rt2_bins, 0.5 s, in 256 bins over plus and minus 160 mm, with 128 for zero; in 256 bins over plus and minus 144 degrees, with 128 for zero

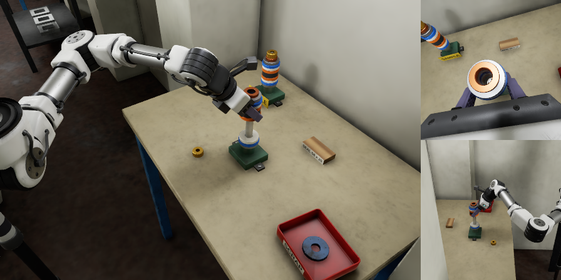R 776 -99 173, 61 -7 -79, -12 -99 0, 56. Base. Camera 307 -588 716, 41 59 -69, 80 -60 -4

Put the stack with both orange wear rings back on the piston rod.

0 128 128 99 128 128 128 148 128 128 128
